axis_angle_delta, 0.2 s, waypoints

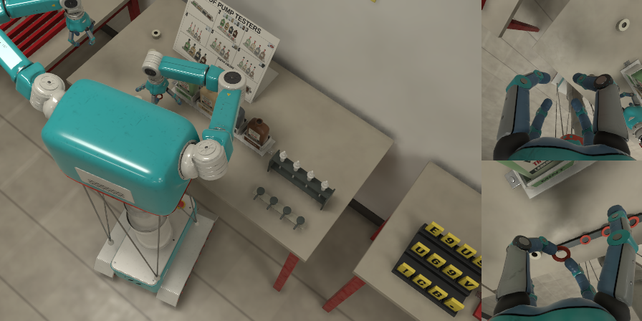R 332 72 102, 0 1 -100, -100 -10 0, 20, tips 0 -18 111, 83 0 118, 0 16 112, -87 0 116. L 350 362 279, -1 1 -100, 97 -24 -1, 50, tips 0 31 123, 32 0 123, 0 -32 123, -31 0 123. Base. Camera -539 -561 1796, 40 13 -91, 40 -92 4

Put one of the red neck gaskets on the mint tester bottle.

right position: 3.7 -1.9 4.5; rotation: -0.84 0.55 -0.02 0.2; gripper: 0.6; thumb: 0.0 0.4 -0.2; index: -0.3 0.0 0.3; middle: 0.0 -0.6 -0.3; ring: 0.0 0.0 0.0
left rotation: 0.53 0.85 -0.02 0.1; gripper: 5.0; thumb: 0.0 0.0 0.0; index: 0.0 0.0 0.0; middle: 0.0 -0.1 0.0; ring: -0.1 0.0 0.0
base: 0.0 0.0 0.0
